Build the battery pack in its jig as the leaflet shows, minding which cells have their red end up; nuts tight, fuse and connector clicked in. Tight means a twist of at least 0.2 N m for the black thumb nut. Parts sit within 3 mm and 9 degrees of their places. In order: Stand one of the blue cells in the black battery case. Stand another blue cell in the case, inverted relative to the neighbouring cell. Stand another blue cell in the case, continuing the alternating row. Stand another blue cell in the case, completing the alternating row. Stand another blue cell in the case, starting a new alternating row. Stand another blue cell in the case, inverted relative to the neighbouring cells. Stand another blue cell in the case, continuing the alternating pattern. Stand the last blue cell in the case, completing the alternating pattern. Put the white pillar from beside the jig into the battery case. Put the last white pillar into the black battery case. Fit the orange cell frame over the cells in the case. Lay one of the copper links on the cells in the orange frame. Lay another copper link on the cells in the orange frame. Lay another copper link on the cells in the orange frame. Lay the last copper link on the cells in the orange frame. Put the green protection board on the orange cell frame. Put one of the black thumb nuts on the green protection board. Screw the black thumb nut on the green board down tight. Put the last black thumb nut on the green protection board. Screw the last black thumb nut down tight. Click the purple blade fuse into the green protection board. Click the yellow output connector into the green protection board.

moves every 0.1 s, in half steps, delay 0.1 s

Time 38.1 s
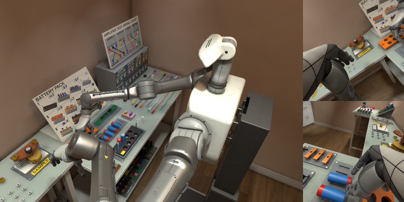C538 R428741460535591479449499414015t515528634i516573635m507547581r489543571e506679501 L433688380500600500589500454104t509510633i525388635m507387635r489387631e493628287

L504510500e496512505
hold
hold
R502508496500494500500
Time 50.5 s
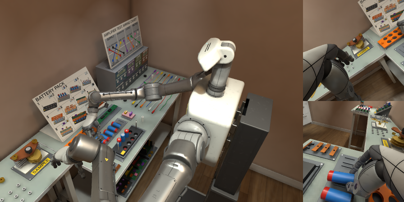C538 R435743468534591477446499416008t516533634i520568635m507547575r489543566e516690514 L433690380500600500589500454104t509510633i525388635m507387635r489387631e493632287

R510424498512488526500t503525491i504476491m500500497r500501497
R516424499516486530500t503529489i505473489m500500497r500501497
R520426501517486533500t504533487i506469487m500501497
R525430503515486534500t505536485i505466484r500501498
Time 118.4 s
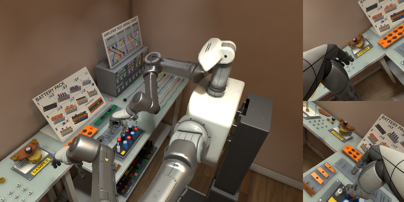C538 R469710449495599484402499521014t515529634i516573635m507545577r489544571e516654538 L433690380500600500589500454104t509510633i525388635m507387635r489387631e493631287

Rm500501502
R502498501
Rm500501502
hold
R500498500
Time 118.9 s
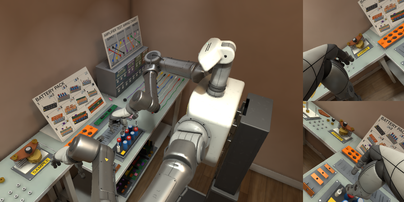C538 R469709448496599484402499521015t515529634i516573635m507546579r489544571e516653538 L433690380500600500589500454104t509510633i525388635m507387635r489387631e493631287

R483496498501500503500
R456494494501502507500e492520485
R428490492502504510500e488538474
R405488494503506512500e484546464
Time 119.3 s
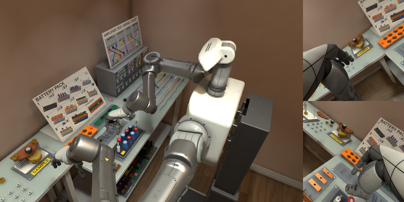C538 R462708448493599485402496522015t515529634i516573635m507546580r489544571e515654537 L433690380500600500589500454104t509510633i525388635m507387635r489387631e493631287

R387486499504510515500e482556454
R377486507506514514500e481566442
R372492520505518512500e482568436
R380502533505520507500e487568431
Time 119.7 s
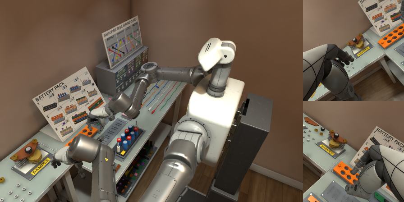C538 R440706448485598489405488528015t515529634i516573635m507547580r489544571e511665527 L433690380500600500589500454104t509510633i525388635m507387635r489387631e493631287

R395518547508522502500e492570429
R413534556509522495500e496566427
R435548560507520490500e501562429
R457558557506518487500e503554435
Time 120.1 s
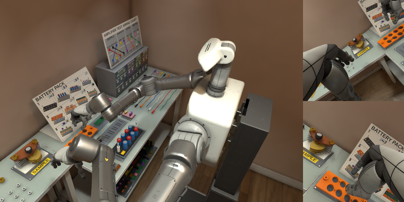C538 R415711458486599497410489542015t515529634i516573635m507547580r489544571e508678513 L433690380500600500589500454104t509510633i525388635m507387635r489387631e493632287

R476562550505516485500e503542444
R491556538504512487500e502532454
R499540526503508490500e502520468
R502522514503504495500e502512479
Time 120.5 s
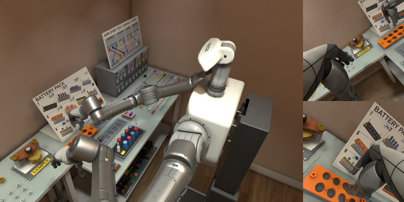C538 R410722467496600500414497550015t515529634i516573635m507547580r489544571e509687502 L433690380500600500589500454104t509510633i525388635m507387635r489387631e493631287

R502506505
R504500502
hold
hold
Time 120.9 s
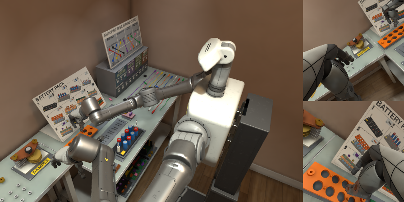C538 R410725469499600501414498552015t515529634i516573635m507547580r489544571e510689499 L433690380500600500589500454104t509510633i525388635m507387635r489387631e493631287

R502532501t499497500i500503500
R502566501t499493500i500506500
R503572499t498490500i500509500
R503556499499500502500t498490500i500510500
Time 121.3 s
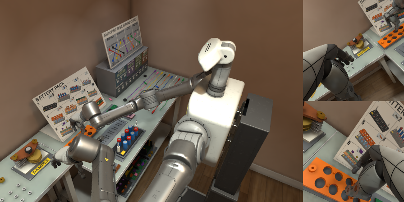C538 R410732469499600501414499552020t514526634i516576635m507547580r489544571e511692498 L433690380500600500589500454104t509510633i525388635m507387635r489387631e493631287

R504532502t498490500i500511500
Rt498490500i500511500
Rt498489500i500510500
Rt498489500i500510500
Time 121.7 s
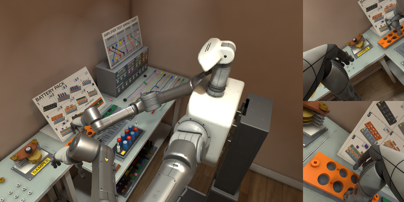C538 R410740469499600501414498552040t512512634i516590635m507547580r489544571e513695497 L433690380500600500589500454104t509510633i525388635m507387635r489387631e493631287

Rt498489499i500510500
Rt499492499i500508500
hold
hold
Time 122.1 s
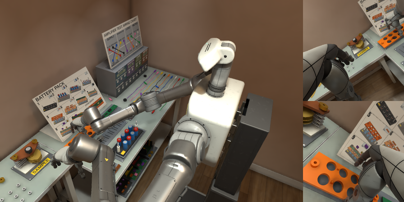C538 R410740469498600501414498552062t510498633i516605635m507547580r489544571e513695497 L433690380500600500589500454104t509510633i525388635m507387635r489387631e493631287

R503498499
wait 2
R502496501
R502502501
R504510502
R504520500
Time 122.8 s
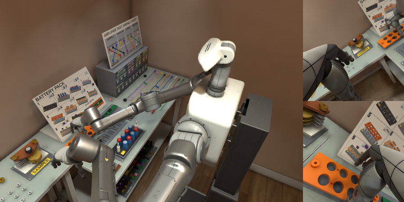C538 R410740468498600501414498552062t510497633i516605635m507547580r489544571e512695496 L433690380500600500589500454104t509510633i525388635m507387635r489387631e493631287

R504524500
R503524499
R502518501e498498495
R502512501
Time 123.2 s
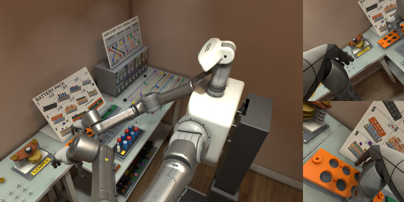C538 R410745468499600501414498552062t510497633i516605635m507547580r489544571e513696495 L433690380500600500589500454104t509510633i525388635m507387635r489387631e493631287

hold
hold
hold
Rt501505500i500496500
Rt501507500i500495500
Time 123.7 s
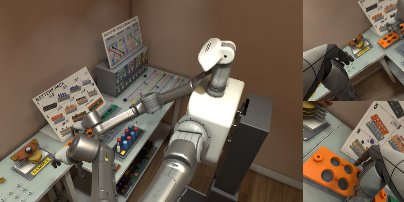C538 R410747468498600501414498552062t510498633i516605635m507547580r489544571e513696495 L433690380500600500589500454104t509510633i525388635m507387635r489387631e493631287

Rt501507500i500495500
Rt501506501i500495500
Rt500501500i500495500
Rt500504500i500497500
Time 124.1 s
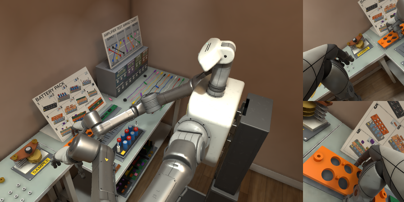C538 R410747468498600501414498552051t511505634i516598635m507547580r489544571e513696495 L433690380500600500589500454104t509510633i525388635m507387635r489387631e493631287

Rt501513500i501489501m500500498r500500498
Rt501523499i501481500m500500496r500500497
R504488502t501524499i501478500r500500497
R504474502t501524498i501477499m500500497r500500497
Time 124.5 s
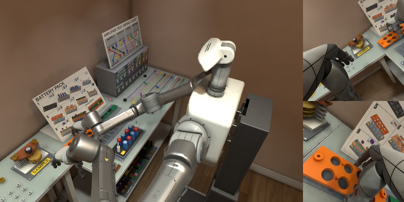C538 R410747468498600501414498552049t511507634i516597636m507547577r489544568e513696495 L433690380500600500589500454104t509510633i525388635m507387635r489387631e493631287

R513452500t501524498m500500497r500500497
R531426500t501524498i501476499m500500497r500500497
R555422500t501523498m500500497r500501497
R577434502t501524498m500500497r500501497e525514545
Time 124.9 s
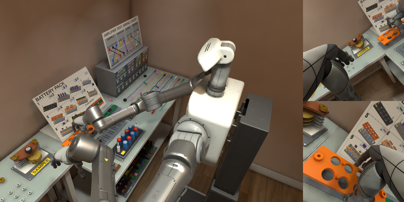C538 R414736468498600501414498552049t511507634i516597636m507547573r489544565e514696499 L433691380500600500589500454104t509510633i525388635m507387635r489387631e493631287

R592452503t501524498m500500497r500501497e534522545
R600462504t501524498m500500497e535516552
R601470502t501524498m500501498r500501498e528496567
R604478502t501524498m500501498e526488566
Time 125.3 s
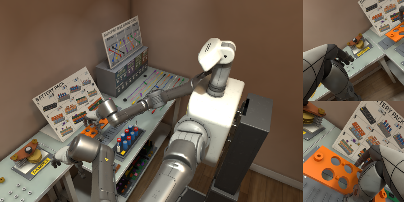C538 R433726469497600501414497552049t511507634i516597635m507547569r489545561e521700509 L433690380500600500589500454104t509510633i525388635m507387635r489387631e493631287

R606480502t501524498m500501499r500501499e532504549
R606480502t501524498m500501499e538518532
R606484501t501524498e540524522
R606484501t501524498e540524517
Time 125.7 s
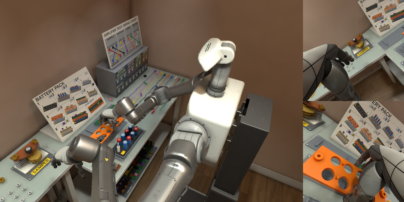C538 R452723469497600501414497552049t511507634i516597635m507548568r489546560e529701521 L433691380500600500589500454104t509510633i525388635m507387635r489387631e493632287

R602490501t501524498e535516524
R598496501501500498500t501524498e510468556
R579504503t501524498i502476499e496444563
R547512505t501524498e500464538
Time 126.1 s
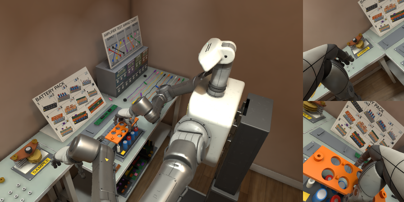C538 R475721469497600501414496551050t511507634i516597635m507549568r489546560e536702528 L433690380500600500589500454104t509510633i525388635m507387635r489387631e493631287

R521512502t501523498e504492511
Rt500523498e502500501
Rt500524498
Rt501524498
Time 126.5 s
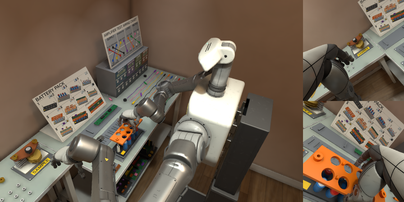C538 R479723469498600501414497552050t511507634i517597636m507549568r489546560e536698533 L433690380500600500589500454104t509510633i525388635m507387635r489387631e493631287

R504498502t501524498
Rt501523498
Rt501523498
Rt501524498
R504500502t501524498
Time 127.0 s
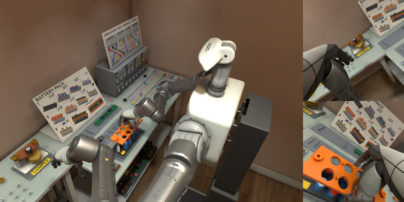C538 R479723469498600501414498551050t511507634i517597636m507549568r489546560e536698533 L433690380500600500589500454104t509510633i525388635m507387635r489387631e493631287

Rt501523498
Rt501523498
Rt501524498
Rt501524498
R504500500500502500500t501523498
R505504498t501523498
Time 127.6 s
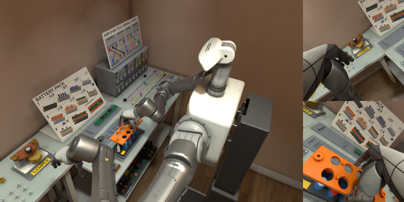C538 R479724469498600501414498551049t511507634i517597636m507549568r489546560e537698533 L433690380500600500589500454104t509510633i525388635m507387635r489387631e493631287

R505508498t501524498
R504512500t501524498
R504514502t501523498
R502514501502500501500t501523498
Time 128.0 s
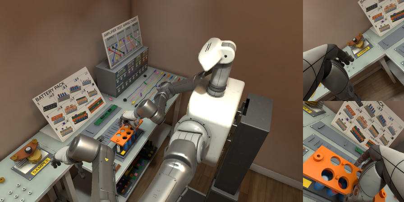C538 R480725469498600501415498552049t511507634i517597636m507549568r489546560e537699533 L433690380500600500589500454104t509510633i525388635m507387635r489387631e493631287

R502518501t501524498
R503520499500500500500t501524498
R504522500t501524498e505502503
R504526502t501524498
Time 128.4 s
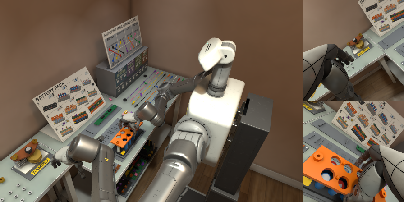C538 R480729469498600502415497552050t511507634i517597636m507549568r489546560e539701533 L433690380500600500589500454104t509510633i525388635m507387635r489387631e493631287

R501520503t501523498
R502512501t501524498
R503506499t502524498
Rt502524498
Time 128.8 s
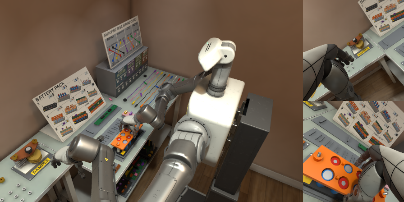C538 R480734469498600502415498552050t511507634i517597636m507549568r489546560e540702533 L433690380500600500589500454104t509510633i525388635m507387635r489387631e493631287

Rt502524498
Rt502524498
Rt501518499i500482500
Rt500506500i500494500
R504496502t500499500i500501500
hold
R502492501
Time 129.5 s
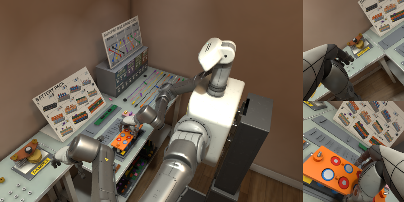C538 R480734469498600502415498552052t511505634i517599635m507549568r489546560e540702533 L433690380500600500589500454104t509510633i525388635m507387635r489387631e493631287

R502474501t500499500i500501500
R503456499500498500500t499497500i500503500
R496448494500484500500t499493500i500505500m500499504r500499503
R488450488500470500500t499495500i500503500m500499506r500499506e475458519
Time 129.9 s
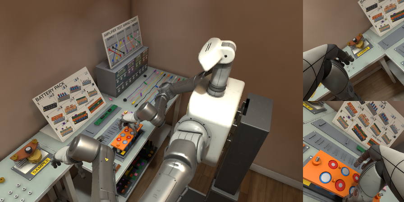C538 R480730469498600502414498552054t511504634i517601635m507549568r489546560e539701533 L433690380500600500589500454104t509510633i525388635m507387635r489387631e493631287

R479460479500464500500m500500506r500499506e472454517
R471472468500464500500m500500507r500499506e471460510
R466482461498462499500m500500506r500499505
R464490460498462499500m500499504r500499504
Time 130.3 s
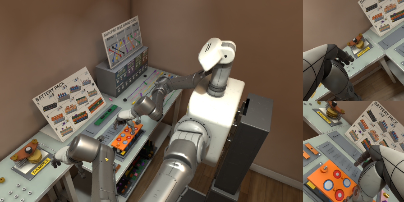C538 R474721463498600502404498527060t510499634i517604635m507548577r489544568e533692536 L433690380500600500589500454104t509510633i525388635m507387635r489387631e493631287

R462496459499462502500
R462498459499462502500m500500501
R464498460497462501500
R463498462497464501500
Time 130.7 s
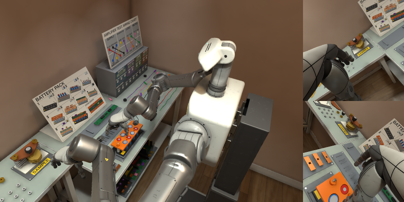C538 R467720455498600502400498503060t510499634i517604635m507547580r489544571e528687535 L433690380500600500589500454104t509510633i525388635m507387635r489387631e493631287

R463500462497464501500e475474492
R462498459497462501500e473470491
R462498459497462501500
R462500459497462501500
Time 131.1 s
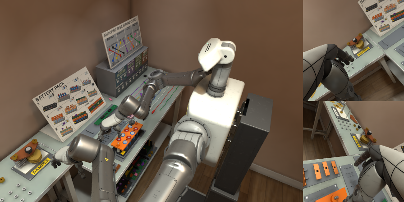C538 R457720446498600500404499472060t510499634i517604635m507547580r489544571e522681533 L433690380500600500589500454104t509510633i525388635m507387635r489387631e493631287

R463506462499464502500
R465512463499462502500
R468524465498462499500
R472534471498462499500
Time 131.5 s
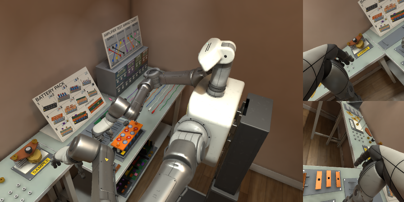C538 R449722437498600500415499447060t510499634i517604635m507547580r489544571e516676529 L433690380500600500589500454104t509510633i525388635m507387635r489387631e493631287

R479544479497464501500
R486550484499464502500
R492554489499462502500
R496554494498464499500
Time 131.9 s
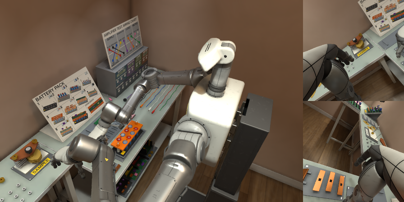C538 R444732433499600499433499426060t510499634i517604635m507547580r489544571e512674525 L433690380500600500589500454104t509510633i525388635m507387635r489387631e493631287

R498542499498472499500e486484487
R500528500499480502500e489486490
hold
R504504502
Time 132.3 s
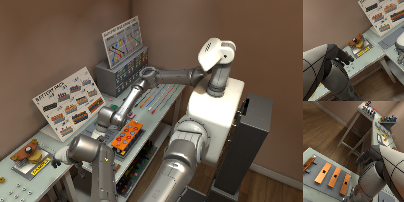C538 R444740432499600499448498414060t510499634i517604635m507547580r489544571e510671522 L433691380500600500589500454104t509510633i525388635m507387635r489387631e493631287

R504498502
hold
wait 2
R503508499t501503500i500496500
R504516500t501507500i499493500
